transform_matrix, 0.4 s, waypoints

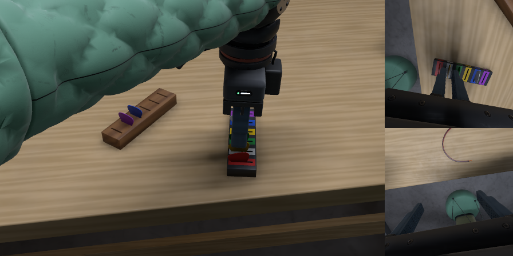R 638 71 218, 0 0 -100, 0 -100 0, 110. L 733 381 47, 1 3 -100, 96 -29 0, 13. Camera 250 529 463, 77 -13 -63, -19 -98 -3
right matrix: 1.000 -0.001 -0.002 0.638 -0.001 -1.000 -0.002 0.071 -0.002 0.002 -1.000 0.218; gripper: 0.110
left matrix: 0.287 0.958 0.011 0.733 0.957 -0.287 0.029 0.381 0.031 0.002 -1.000 0.047; gripper: 0.013

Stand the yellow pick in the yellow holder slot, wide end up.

right matrix: 1.000 -0.001 -0.001 0.638 -0.001 -1.000 -0.001 0.071 -0.001 0.001 -1.000 0.217
left matrix: 0.287 0.958 0.011 0.733 0.958 -0.287 0.029 0.382 0.031 0.002 -1.000 0.036
